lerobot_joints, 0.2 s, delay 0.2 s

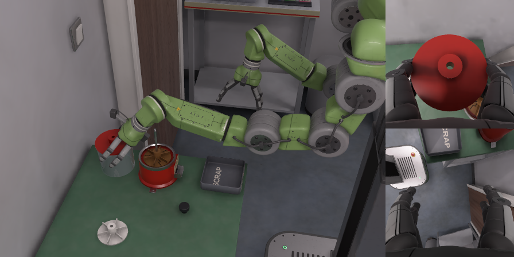R joints 2 -42 65 99 130 146 131, 392 -171 194, 18 14 -97, 98 -14 16, 126, tips 18 -74 147, 18 74 147, -18 74 147, -18 -74 147. L joints -4 15 50 37 23 -77 111, 751 149 204, 61 -6 -79, -9 -100 1, 117, tips 18 70 147, 18 -63 147, -18 -60 147, -18 58 147. Torso joints 785. Base. Camera 289 1171 1212, 15 -75 -65, -98 -19 -1
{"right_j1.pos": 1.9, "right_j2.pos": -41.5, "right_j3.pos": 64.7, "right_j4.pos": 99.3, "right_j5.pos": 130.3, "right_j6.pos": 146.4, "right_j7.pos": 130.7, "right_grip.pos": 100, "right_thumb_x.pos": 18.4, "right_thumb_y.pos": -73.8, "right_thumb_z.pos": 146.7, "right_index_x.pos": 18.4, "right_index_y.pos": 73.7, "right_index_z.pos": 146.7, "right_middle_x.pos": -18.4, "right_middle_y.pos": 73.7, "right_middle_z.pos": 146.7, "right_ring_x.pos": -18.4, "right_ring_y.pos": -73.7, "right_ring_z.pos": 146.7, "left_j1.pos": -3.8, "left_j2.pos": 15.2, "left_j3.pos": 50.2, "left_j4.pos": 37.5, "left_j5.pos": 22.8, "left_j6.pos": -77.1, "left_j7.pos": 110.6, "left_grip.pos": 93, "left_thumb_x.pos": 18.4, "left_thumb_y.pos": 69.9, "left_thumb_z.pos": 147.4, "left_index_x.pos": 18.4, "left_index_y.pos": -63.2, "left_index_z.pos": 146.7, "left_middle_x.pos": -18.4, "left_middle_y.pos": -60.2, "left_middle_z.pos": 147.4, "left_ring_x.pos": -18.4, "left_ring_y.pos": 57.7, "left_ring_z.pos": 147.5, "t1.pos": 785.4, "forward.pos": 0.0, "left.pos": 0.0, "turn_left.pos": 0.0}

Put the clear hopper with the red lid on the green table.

{"right_j1.pos": 2.0, "right_j2.pos": -41.6, "right_j3.pos": 64.7, "right_j4.pos": 99.4, "right_j5.pos": 130.4, "right_j6.pos": 146.4, "right_j7.pos": 130.7, "right_grip.pos": 100, "right_thumb_x.pos": 18.4, "right_thumb_y.pos": -73.8, "right_thumb_z.pos": 146.7, "right_index_x.pos": 18.4, "right_index_y.pos": 73.6, "right_index_z.pos": 146.7, "right_middle_x.pos": -18.4, "right_middle_y.pos": 73.6, "right_middle_z.pos": 146.7, "right_ring_x.pos": -18.4, "right_ring_y.pos": -73.6, "right_ring_z.pos": 146.7, "left_j1.pos": -2.4, "left_j2.pos": 24.0, "left_j3.pos": 33.7, "left_j4.pos": 30.0, "left_j5.pos": 16.0, "left_j6.pos": -58.0, "left_j7.pos": 105.2, "left_grip.pos": 81, "left_thumb_x.pos": 18.4, "left_thumb_y.pos": 63.0, "left_thumb_z.pos": 149.5, "left_index_x.pos": 18.4, "left_index_y.pos": -50.9, "left_index_z.pos": 149.6, "left_middle_x.pos": -18.4, "left_middle_y.pos": -47.7, "left_middle_z.pos": 148.5, "left_ring_x.pos": -18.4, "left_ring_y.pos": 43.5, "left_ring_z.pos": 148.4, "t1.pos": 785.5, "forward.pos": 0.0, "left.pos": -0.1, "turn_left.pos": 0.0}
